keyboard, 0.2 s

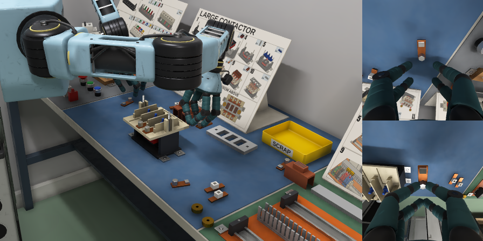R 53 556 1058, -21 96 -20, 67 -1 -74, 8, tips 19 -11 131, 19 13 131, -19 7 129, -19 -5 129. L -145 632 1425, 19 95 25, -79 0 62, 38, tips 19 27 131, 19 -27 131, -19 -27 131, -19 27 131. Base. Camera 681, 1 47 88, 100 -3 0

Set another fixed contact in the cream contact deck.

R> a47 r18 w18 e1 l2 x8 thumb 0 -3 1 index 0 5 2 middle 0 5 2 ring 0 -5 2 L> x1
